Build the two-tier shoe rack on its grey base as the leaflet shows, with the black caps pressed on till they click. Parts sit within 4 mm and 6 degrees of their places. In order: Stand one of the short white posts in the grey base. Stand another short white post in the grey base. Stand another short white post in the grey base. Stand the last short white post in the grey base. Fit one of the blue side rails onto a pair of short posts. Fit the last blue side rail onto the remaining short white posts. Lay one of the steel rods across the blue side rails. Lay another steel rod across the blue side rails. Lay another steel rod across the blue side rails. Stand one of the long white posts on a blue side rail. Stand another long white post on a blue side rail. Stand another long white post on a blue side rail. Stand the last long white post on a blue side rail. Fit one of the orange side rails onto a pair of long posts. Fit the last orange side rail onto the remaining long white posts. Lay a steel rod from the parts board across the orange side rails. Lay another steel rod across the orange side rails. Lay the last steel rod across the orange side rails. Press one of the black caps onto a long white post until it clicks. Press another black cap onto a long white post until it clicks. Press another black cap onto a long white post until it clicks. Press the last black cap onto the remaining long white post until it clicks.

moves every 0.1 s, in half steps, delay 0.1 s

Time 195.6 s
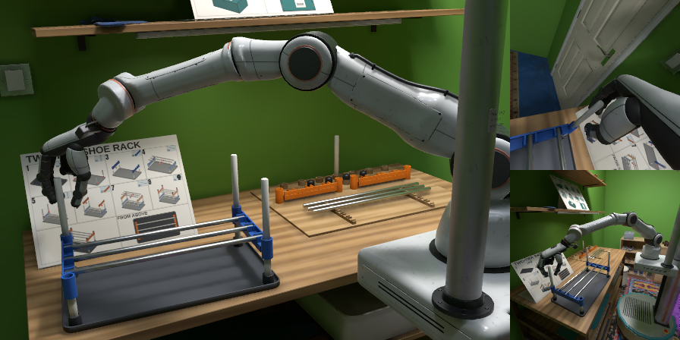C517 R387598541486599506408485535032t521540676i533593678m509593678r486557593l470556584e526522499

R533496537500504500500t500503499
R552492543500508500500t500501500
R572488558500512500500t500502500m500499500
R590486574500514500500t500505499i500498500m500497499r500500497l500500498
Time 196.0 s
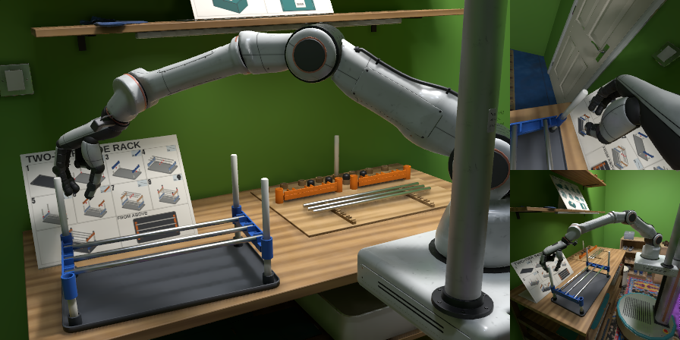C517 R394596551486599506409485538029t522542676i533592678m509592678r486557594l470556584e530517502

R601486581500516500500t500499500i500499500m500499500r500500501l500499500
R603486582502516499500r500500501
R602488584502516499500t500497501i500501500
R602488584501516498500m500501500
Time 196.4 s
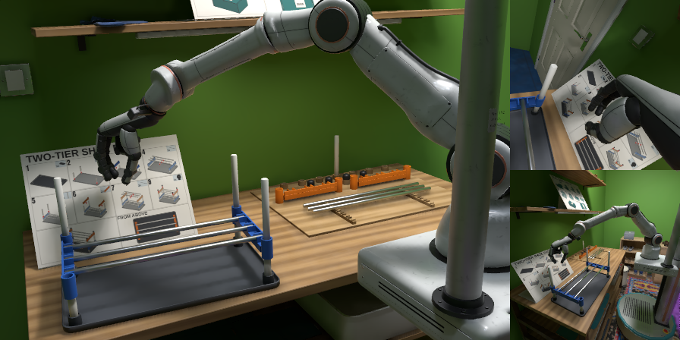C517 R414593568485599508414483548027t521542676i533591678m509591678r486557594l469555584e542505505

R602488584501516498500
R602488584501518498500
R602490584501518498500
R601490586501516498500
